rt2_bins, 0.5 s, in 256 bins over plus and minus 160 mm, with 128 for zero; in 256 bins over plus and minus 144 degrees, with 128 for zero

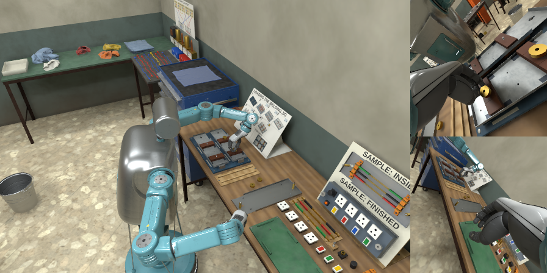R 391 -437 192, 15 21 -96, 55 79 26, 22, tips 15 29 124, 22 65 125, 4 65 125. L 533 234 65, -1 -2 -100, 96 29 -1, 0, tips 7 -52 116, 25 -61 125, 7 -57 124. Base. Camera 173 -1203 1198, 10 81 -57, 99 -15 -4

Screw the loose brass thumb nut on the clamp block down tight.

0 128 128 128 128 128 128 196 128 128 128 128 128 128 128 128 128 126 129 129 128 128 160 147 131 151 132 128 118 129 128 119 130 128 128 128
